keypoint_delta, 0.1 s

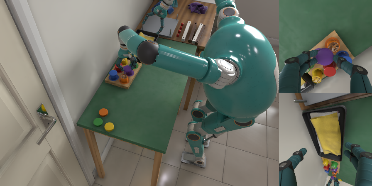R 88 872 1325, -48 86 -17, 82 38 -43, 100, tips 0 -59 146, 12 58 147, -12 57 147. L -63 905 965, 1 100 0, -90 1 -43, 38, tips 0 28 145, 12 -28 146, -12 -28 146. Base. Camera 1009, 1 76 65, 100 -1 0

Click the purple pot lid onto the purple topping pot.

R500500500496498502504501498t500500500i500500500m500500500 L505504519513500506486500494t500467486i500528490m500527491 B500500500
